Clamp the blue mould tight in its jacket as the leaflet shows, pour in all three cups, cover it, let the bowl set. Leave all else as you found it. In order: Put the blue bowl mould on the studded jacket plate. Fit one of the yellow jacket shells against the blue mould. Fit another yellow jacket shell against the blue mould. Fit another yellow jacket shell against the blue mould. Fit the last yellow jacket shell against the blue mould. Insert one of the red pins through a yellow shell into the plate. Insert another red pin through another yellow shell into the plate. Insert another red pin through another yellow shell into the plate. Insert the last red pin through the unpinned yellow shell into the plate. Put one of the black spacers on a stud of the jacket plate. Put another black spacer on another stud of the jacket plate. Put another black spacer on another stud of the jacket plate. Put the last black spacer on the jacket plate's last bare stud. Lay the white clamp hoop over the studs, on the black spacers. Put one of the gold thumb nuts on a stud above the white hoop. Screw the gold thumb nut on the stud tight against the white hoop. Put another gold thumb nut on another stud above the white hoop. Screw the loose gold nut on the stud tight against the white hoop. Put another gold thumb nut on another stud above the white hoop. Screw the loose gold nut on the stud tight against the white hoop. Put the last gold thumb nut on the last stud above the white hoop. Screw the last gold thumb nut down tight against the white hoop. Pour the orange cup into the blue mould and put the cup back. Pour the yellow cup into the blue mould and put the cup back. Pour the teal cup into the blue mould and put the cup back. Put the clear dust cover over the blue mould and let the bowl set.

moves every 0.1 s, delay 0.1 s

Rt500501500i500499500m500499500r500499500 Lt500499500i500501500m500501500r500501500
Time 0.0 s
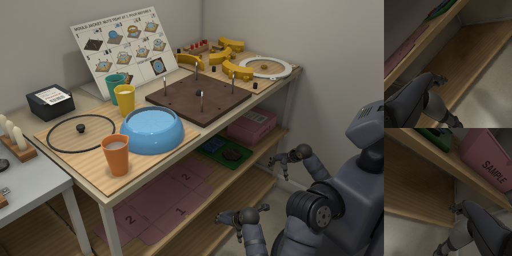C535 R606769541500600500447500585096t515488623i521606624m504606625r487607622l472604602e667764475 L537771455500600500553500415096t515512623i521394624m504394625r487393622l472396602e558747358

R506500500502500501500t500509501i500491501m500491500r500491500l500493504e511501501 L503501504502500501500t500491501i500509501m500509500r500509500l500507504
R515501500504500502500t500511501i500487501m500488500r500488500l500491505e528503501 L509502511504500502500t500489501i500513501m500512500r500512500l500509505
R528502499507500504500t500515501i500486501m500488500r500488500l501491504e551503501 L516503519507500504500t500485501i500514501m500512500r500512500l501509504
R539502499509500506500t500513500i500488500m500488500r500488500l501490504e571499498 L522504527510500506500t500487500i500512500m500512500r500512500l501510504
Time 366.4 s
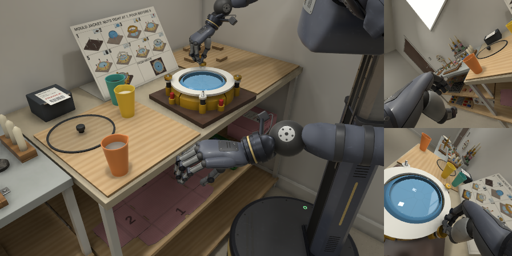C535 R506623550500600500412500453000t517544621i523553625m506552623r490541561l479540555e597548589 L498622377450587501587550499044t515482624i521424625m504423625r488423621l473422609e617579349

R503496503t498475503i502521501m500523502r500498503l500500503
R503498502t499476503i501520501m500521502r500498503l500500503
R502500502r500500502
R502500502r500500502
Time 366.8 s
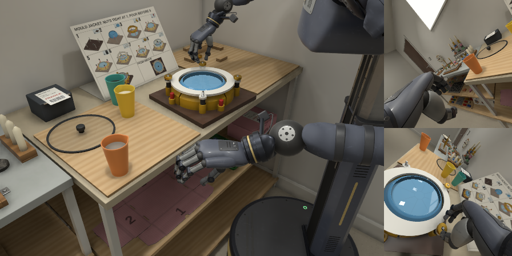C535 R508621551500600500412500453034t515523624i524571626m506572625r490539564l478540558e598546590 L498622378450586501586550499044t515482624i521424625m504423625r488423621l473422609e617578349

Rr500501501l501500501
R501500500r500500501
Rl501499501
R500501500
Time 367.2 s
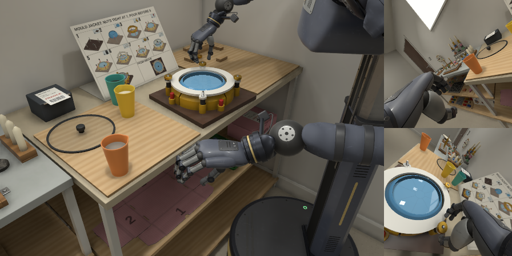C535 R508621552500600500412500453044t515517624i524576625m506577625r490540566l479540559e598545590 L498622378450587501586550499044t515482624i521424625m504423625r488423621l473422609e617578349

R500502500
R500503500
R500505500
R500508500
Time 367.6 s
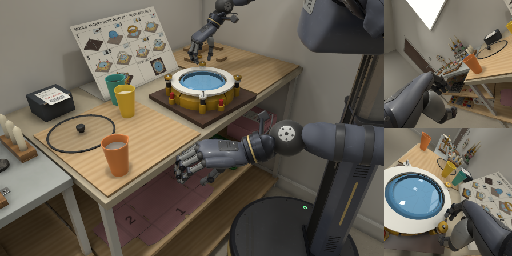C535 R508622552500600500412500453044t515517624i524576625m506577625r490540566l479539560e598545590 L498622378450587501587550499044t515482624i521424625m504423625r488423621l473422609e617578349

R500509500
R500508500500501500500
R500505500500505500500
R500501500500510500500
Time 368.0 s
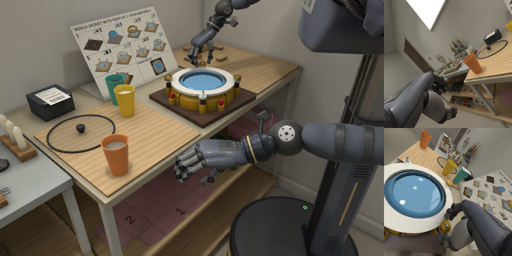C535 R508626552501600500411500455044t515517624i524576625m506577625r490540566l479539560e598548589 L498622378450587501587550499044t515482624i521424625m504423625r488423621l473422609e617578349

R500499500500508500500
hold
hold
hold
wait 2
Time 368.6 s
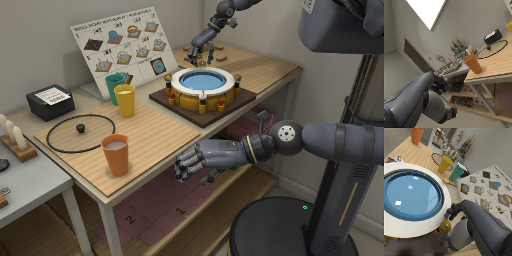C535 R508626552501600500407500463044t515517624i524576625m506577625r490540566l479539560e599548589 L498622378450587501587550499044t515482624i521424625m504423625r488423621l473422609e617578349

hold
Rt500505500i500495500m500495500
hold
Rt500505500i500495500m500495500
Rt500504500i500495500m500495500
Rt500504500i500495500m500495500
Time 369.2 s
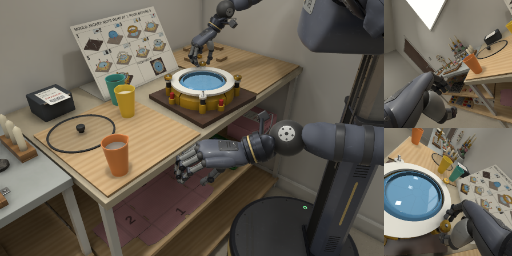C535 R508626552501600500407500463034t515522624i524570625m506571625r490540566l479539560e598548589 L498622378450587501587550499044t515482624i521424625m504423625r488423621l473422609e617578349

Rt500504500i500495500m500495500
Rt500504500i500495500m500495500
Rt500505500i500495500m500495500
Rt499500500i500499500m500495500
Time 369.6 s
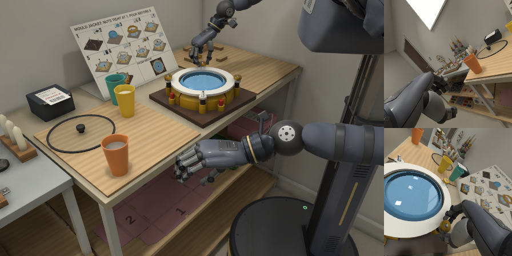C535 R508626552501600500407500463025t515526625i524565626m506565625r490540566l479539560e598548589 L498622378450587501587550499044t515482624i521424625m504423625r488423621l473422609e617578349

Rm500495500
Rt501513497i499493498m500496498r500501499l500500499
Rt502524492i498487496m500492495r500500497l500500497
Rt503525492i498487496m500491495
Rr500500497l501500497
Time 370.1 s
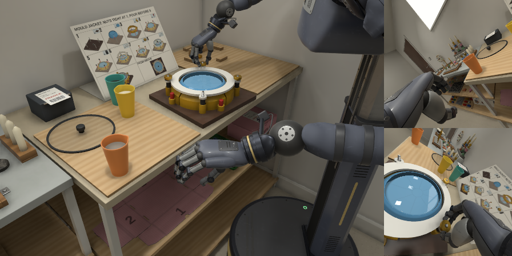C535 R508626552501600500407501463021t515528624i524564626m506562625r490540564l479539558e598548589 L498622378450587501587550499044t515482624i521424625m504423625r488423621l473422609e617578349

R500499499t503522493i498487496r500500497l501501497
hold
Rr500500497l500500498
Rr500501497l500500498
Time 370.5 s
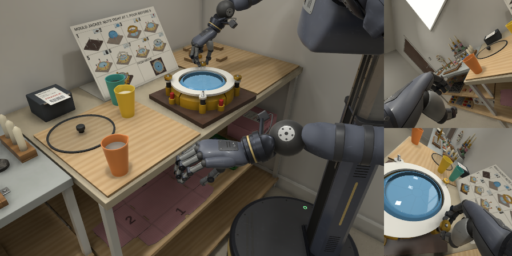C535 R508626552501600500407501463020t515528624i525564626m506562625r490540561l479540555e599548589 L498622378450587501587550499044t515482624i521424625m504423625r488423621l473422609e617578349

R500499499500501500500
R500500499500507500500t503526491i497485495m499489495r500501498l500501498
R501500499500513500500
R501499499500517500500t504527490r500501498
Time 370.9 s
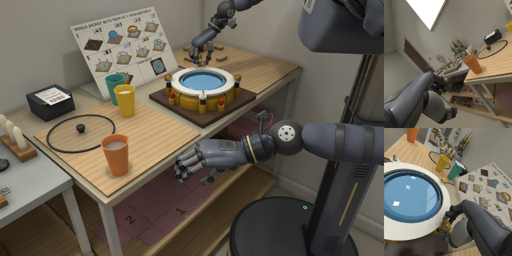C535 R508626552501600500405500469020t513528624i525563625m506562625r490541558l479540552e599548589 L498622378450587501587550499044t515482624i521424625m504423625r488423621l473422609e617578349

R500500500501518500500t507530489i497484495m500487495l500501499
R500500500501518500500t509531488i497484494m500486494r499501499
R500499500500518500500r499502499l500501499
R500499501500512500500t512531488
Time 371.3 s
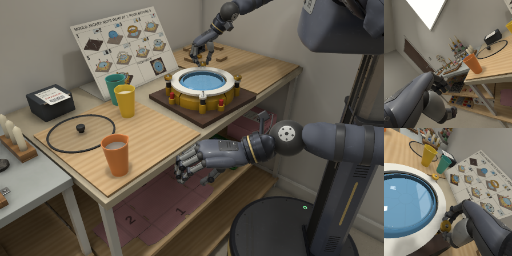C535 R508626552500600500400500495019t509529624i525562625m506563625r490542556l478541551e601552588 L498622378450587501587550499044t515482624i521424625m504423625r488423621l473422609e617578349

hold
Rt516531488m499484493
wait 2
Rt509516496i498492498m500492497
Rt499500500i500499500m501500500
Rt499499500i500501500m501502500
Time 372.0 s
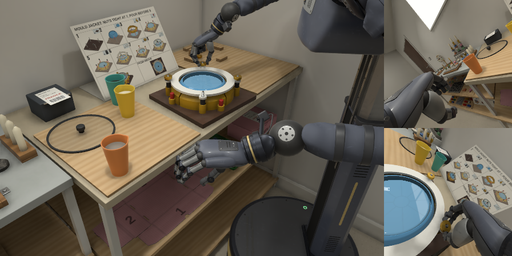C535 R508626552500600500400500501019t509528624i525562625m505563625r490543556l478542551e601555587 L498622378450587501587550499044t515482624i521424625m504423625r488423621l473422609e617578349

Rt500498500i500502500m500503500
Rt500497500i500503500m500503500
Rt502493500i499508500m500507500r500499502l500499501
Rt505492500i499511499m500508500r501497503l501497503
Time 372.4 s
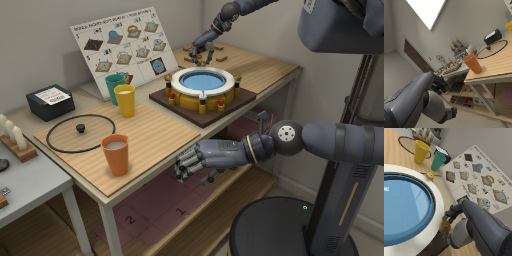C535 R508625552500600500400500502026t508525624i526565626m506567625r490543556l478542551e602555587 L498622378450587501587550499044t515482624i521424625m504423625r488423621l473422609e617578349

Rt506495500i499508500r500498506l501498505
Rr500499504
Rt503500500i499500500l500500502
Rr500500502l500500502
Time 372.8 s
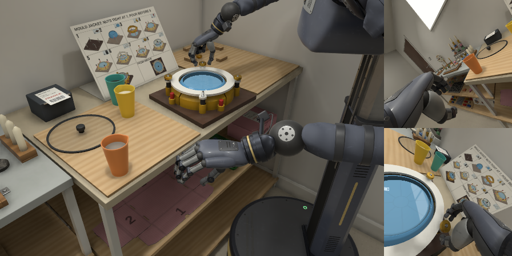C535 R508625552500600500400500502040t514519624i524574625m506574625r490541561l478539556e602555587 L498622378450587501587550499044t515482624i521424625m504423625r488423621l473422609e617578349

hold
R500499500r500500502
Rr500500502l501500502
Rr500500502
R500499500r500500502
Rr500500502l500500501
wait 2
R500488501
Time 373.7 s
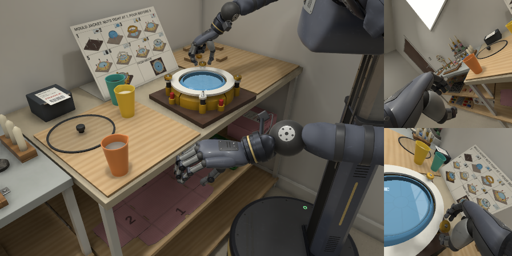C535 R508625552500600500400500502040t515519624i524574625m506574625r490540566l479539559e601555587 L498622378450587501587550499044t515482624i521424625m504423625r488423621l473422609e617578349

R500478504500501500500
R499482510500507500500
R500493517500514500500
R500500523500518500500
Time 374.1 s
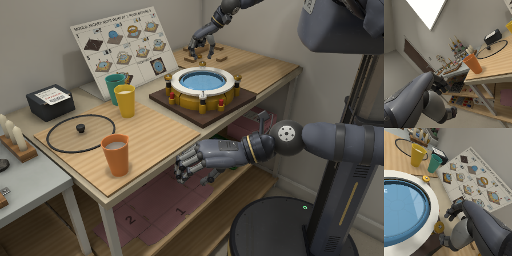C535 R508619554500600500400500507040t515519624i524574625m506574625r490540566l479539559e602550589 L498622378450587501586550499044t515482624i521424625m504423625r488423621l473422609e617578349

R499503526500519500500
R499504526500519500500
R500504527500519500500
R500504526500519500500
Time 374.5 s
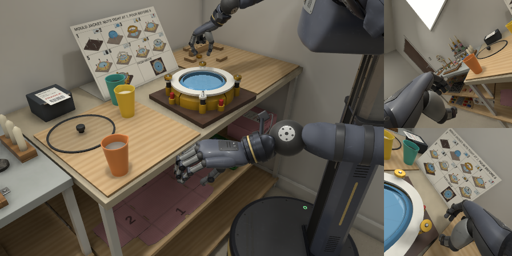C535 R508619565500600500406500534040t515519624i524574625m506574625r490540566l479539559e603550588 L498622378450587501587550499044t515482624i521424625m504423625r488423621l473422609e617578349

R499503526500519500500
R499503526500518499500
R499503527501518499500
R499504527501519500500
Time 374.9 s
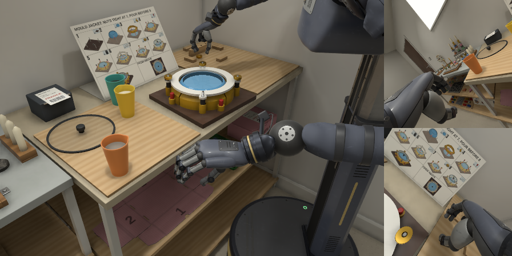C535 R508621576500600499419501559040t515519624i524574625m506574625r490540566l479539559e603554587 L498622378450587501586550499044t515482624i521424625m504423625r488423621l473422609e617578349

R499504526500519500500
R499503526500519500500
R499503526501519500500
R500504526501519500500e491510496
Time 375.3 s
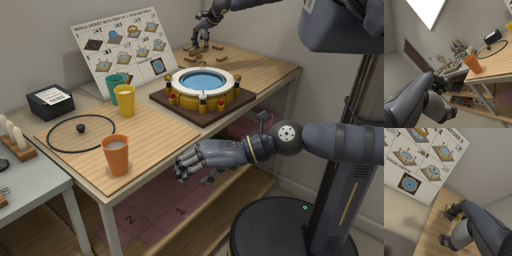C535 R507623588500600499440501580040t515519624i524574625m506574625r490540566l479539559e601560585 L498622378450587501587550499044t515482624i521424625m504423625r488423621l473422609e617578349

R500504526500519500500
R499503526500519500500
R499503526501519500500
R499504526501518500500
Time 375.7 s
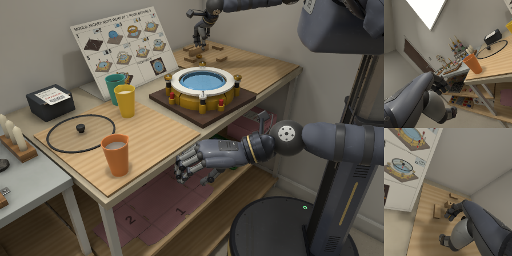C535 R507624600500600499465501594040t515519624i524574625m506574625r490540566l479539559e597565582 L498622378450587501586550499044t515482624i521424625m504423625r488423621l473422609e617579349

R499504526500518500500
R500503526500519500500
R500503526500519500500
R499504525501519500500
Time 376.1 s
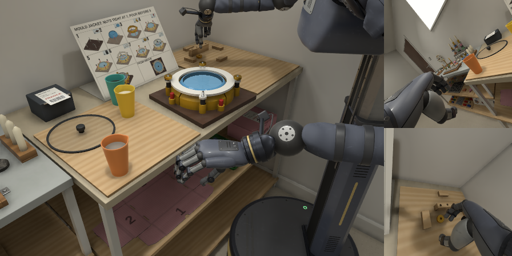C535 R507626611500600499493501600040t515519624i524574625m506574625r490540566l479539559e590570580 L498622378450587501587550499044t515482624i521424625m504423625r488423621l473422609e617579349

R499506522501517499500
R499510516500512499500
R500512510500506500500
R500509505
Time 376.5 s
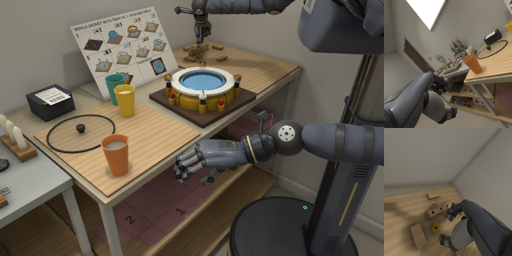C535 R507629621500600499517501598040t515519624i524574625m506574625r490540566l479539559e581573576 L498622378450587501587550499044t515482624i521424625m504423625r488423621l473422609e617579349

R501503502501501500500
hold
hold
hold
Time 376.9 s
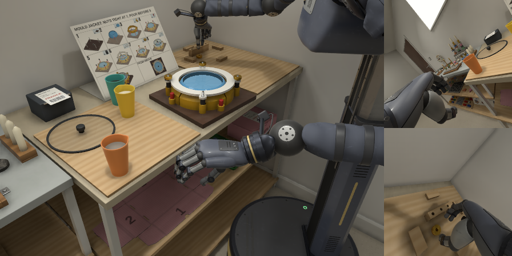C535 R507631622500600500520500598040t515519624i524574625m506574625r490540566l479539559e580574576 L498622378450587501586550499044t515482624i521424625m504423625r488423621l473422609e617579349

hold
hold
R499509500
R499518500
R499524499
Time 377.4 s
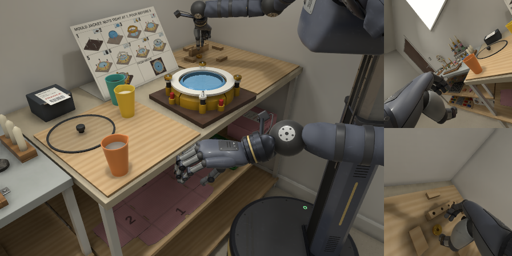C535 R507634622500600499520500598040t515519624i524574625m506574625r490540566l479539559e579574575 L498622378450586501586550499044t515482624i521424625m504423625r488423621l473422609e617579349

R500524500t500504500i500497500m500496500
R500521500i500496500m500495500
R500516500t500504500i500496500m501495500
R500509500t500503500i500496500m501495500
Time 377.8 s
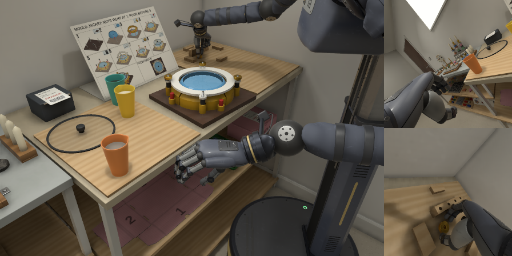C535 R506643622500600499520500598033t515522624i524571625m506570625r490540566l479539559e577577572 L498622378450587501587550499044t515482624i521424625m504423625r488423621l473422609e617579349

Rt500503500i500496500m500495500
Rt500503500i500496500m500495500
Rt500503500i500496500m500495500
Rt500499500i500496500m500499499
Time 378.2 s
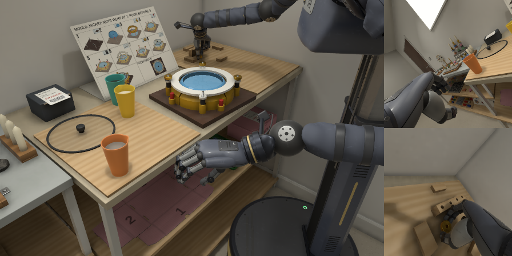C535 R506645622500600500520500598026t515525624i524566625m506565626r490540566l479539559e576578571 L498622378450587501587550499044t515482624i521424625m504423625r488423621l473422609e617579349

Ri500496500m500500499
Ri500496500
Ri500495500
Rt500505500i500499500m500499500r500500499
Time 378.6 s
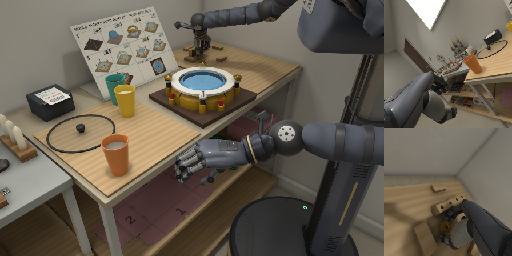C535 R506645622500600500520500598025t515523624i524562625m506565625r490540566l479539559e576578571 L498622378450587501587550499044t515482624i521424625m504423625r488423621l473422609e617579349

Rt501508499m500498499r500500497l500501498
Rl501500497
Rt501507499i499496499m500496500r500500497l501500497
Rt501508498i499495498m500495499r500500497l501501498
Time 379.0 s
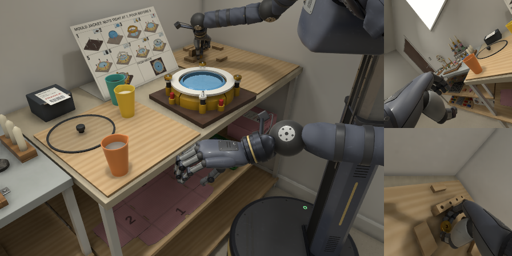C535 R506645622500600500520500598023t515526624i524563626m507565625r490540563l479539557e576578571 L498622378450587501587550499044t515482624i521424625m504423625r488423621l473422609e617579349

Rt500509498i499494498m499494499r500500497l500500498
Rr500500497l500500498
Rr500500497l500500498
Rm500496498l500501498
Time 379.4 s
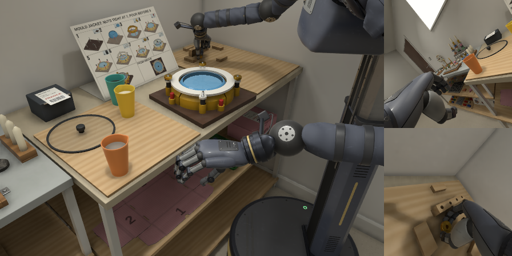C535 R506645622500600500520500598022t515526624i524562625m506563625r490540560l479540554e576578571 L498622378450587501587550499044t515482624i521424625m504423625r488423621l473422609e617579349

R500498499i499496499r500501497l500501498
R500488499
R500477499e507490509
R500469495500498500500r499501499l500501499
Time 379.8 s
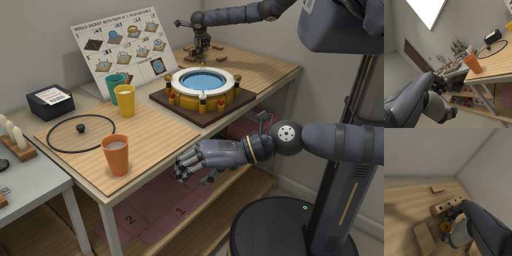C535 R506641622500600500520500598022t515526624i524562625m506563625r490541557l478541552e577578572 L498622378450587501587550499044t515482624i521424625m504423625r488423621l473422609e617579349

R500467488500496500500
R500472473500490500500t501511497i499495498m500495498r500501499l500501499
R500480458499484500500t501512497i499494498m500494498r500501499
R501484450499481500500t501513497
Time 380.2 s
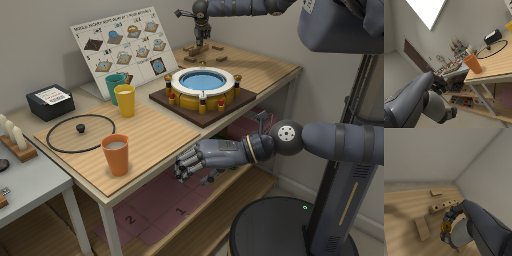C535 R506629613500600500509500600022t515526624i523562625m506563625r490542556l478542551e583573576 L498622378450587501587550499044t515482624i521424625m504423625r488423621l473422609e617578349

R501486448500481500500
R501487447500481500500e514494505
R500487447499480500500e510493505
R500487448499480500500e506496503
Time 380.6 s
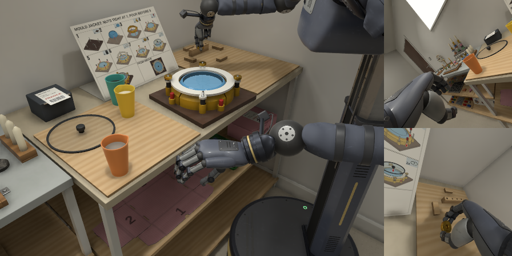C535 R507623591500600500480500598021t515526624i523562625m506564625r490543556l478542551e591572578 L498622378450587501587550499044t515482624i521424625m504423625r488423621l473422609e617578349

R500487448500481500500e503499501
R500488448500481499500
R500489447499480500500
R500491447499480500500
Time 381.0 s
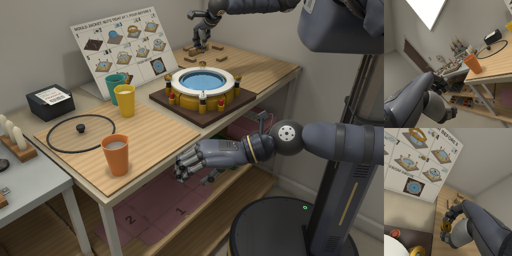C535 R507617567500600500452500588021t515526624i523562625m506564625r490543556l478542551e593571579 L498622378450587501587550499044t515482624i521424625m504423625r488423621l473422609e617578349

R501493448499481500500
R500494448499481500500
R500494448500481500500
R500496448500481500500e485512490
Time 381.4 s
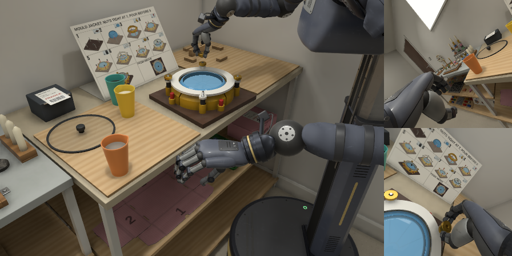C535 R507614544500600500429500570021t515526624i523562625m506564625r490543556l478542551e590575576 L498622378450587501587550499044t515482624i521424625m504423625r488423621l473422609e617578349

R500497449500481500500
R500498449499481500500
R500499448499481500500
R501500448500480500500t500508498i500496499m500495498r500501500
